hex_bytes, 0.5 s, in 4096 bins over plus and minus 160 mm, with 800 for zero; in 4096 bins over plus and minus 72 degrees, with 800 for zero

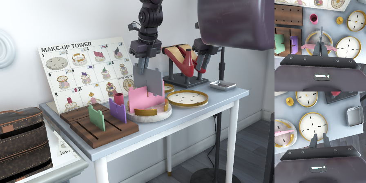R 252 237 986, -15 94 30, 90 0 44, 20. L 6 222 912, -18 95 26, 81 0 59, 4. Base. Camera 389, -2 32 95, 100 6 0

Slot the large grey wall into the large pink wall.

7FB8007FB800800800D1F7847F995B8037FE801FFF800800800
